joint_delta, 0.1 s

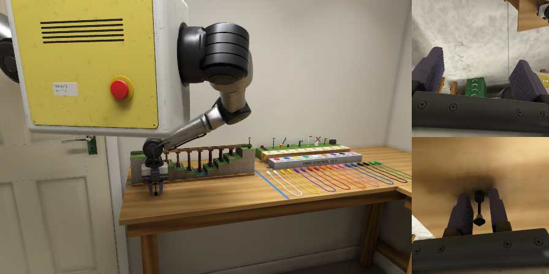R joints 69 5 -118 101 -119 67 -95, 323 46 24, 0 0 -100, 38 -92 0, 25. L joints 16 125 11 116 133 -98 28, 302 410 602, 0 0 -100, 0 -100 0, 94. Torso joints 653. Base. Camera -502 -285 444, 96 16 -24, 16 -99 0

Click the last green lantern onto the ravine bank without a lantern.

R492498496490493493497500 B500500500
